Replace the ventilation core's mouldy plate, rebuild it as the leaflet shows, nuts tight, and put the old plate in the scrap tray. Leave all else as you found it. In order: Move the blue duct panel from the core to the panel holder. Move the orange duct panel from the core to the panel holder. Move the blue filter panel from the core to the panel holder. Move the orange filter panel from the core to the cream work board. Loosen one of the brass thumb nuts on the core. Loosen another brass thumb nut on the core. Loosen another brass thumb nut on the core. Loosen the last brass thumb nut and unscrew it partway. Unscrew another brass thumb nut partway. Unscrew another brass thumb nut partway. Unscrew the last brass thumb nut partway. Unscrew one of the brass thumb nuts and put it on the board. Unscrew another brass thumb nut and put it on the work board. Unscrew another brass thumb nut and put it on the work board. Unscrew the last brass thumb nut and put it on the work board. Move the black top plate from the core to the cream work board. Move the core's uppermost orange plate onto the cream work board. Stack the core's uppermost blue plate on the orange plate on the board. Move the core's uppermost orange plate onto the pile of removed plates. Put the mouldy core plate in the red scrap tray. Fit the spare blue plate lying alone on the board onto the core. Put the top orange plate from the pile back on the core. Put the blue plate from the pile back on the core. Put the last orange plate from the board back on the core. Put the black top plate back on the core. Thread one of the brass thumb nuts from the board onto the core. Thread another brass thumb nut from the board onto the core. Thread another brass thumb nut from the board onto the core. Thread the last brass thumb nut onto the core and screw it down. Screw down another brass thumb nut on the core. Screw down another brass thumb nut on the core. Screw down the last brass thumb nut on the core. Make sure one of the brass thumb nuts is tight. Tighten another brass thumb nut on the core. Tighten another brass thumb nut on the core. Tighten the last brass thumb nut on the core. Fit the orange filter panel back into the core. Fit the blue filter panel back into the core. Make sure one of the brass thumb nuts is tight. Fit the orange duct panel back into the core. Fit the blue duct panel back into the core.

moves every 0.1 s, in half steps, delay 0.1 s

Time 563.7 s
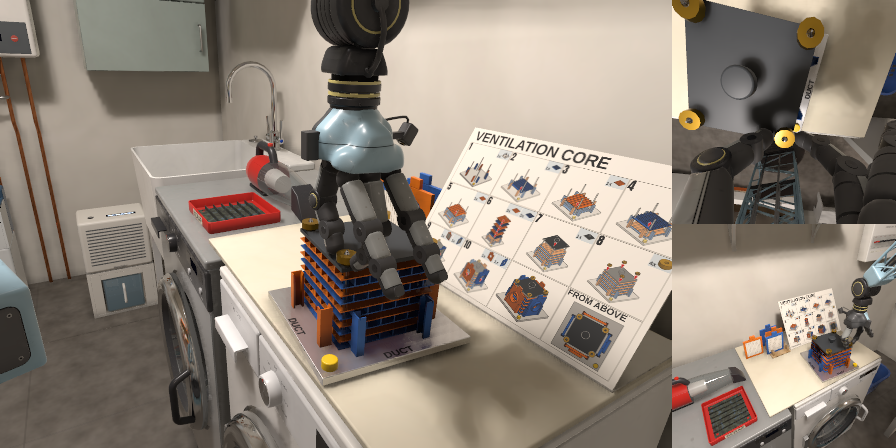C521 R510557376500600501554501416028t500473676i530625657m500524678r470623658e439402344

Rt500505500
Rt500505500
Rt500505500
Rt500507497i500499501m500490497r500501499
Rt500521491i500496503m500468487r500498502
Rt500533483i500493506m500452473r500494505
Rt500536480i500492506m500449468r500491507
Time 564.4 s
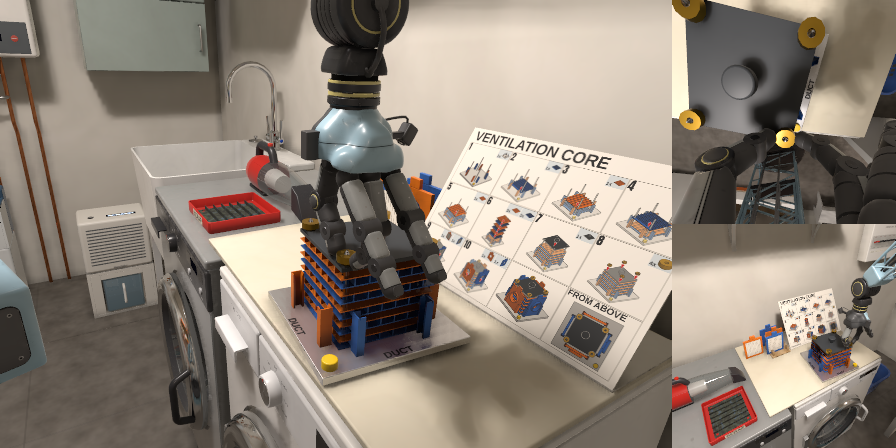C521 R510557376500600501554501416021t500478675i530623658m500523677r470622659e439402345

Rt500537480i500492506m500449468r500491507
Ri500492506r500494504
R502502497500508500500t500535481i500492505r500497502
R502502497500516500500i500492505
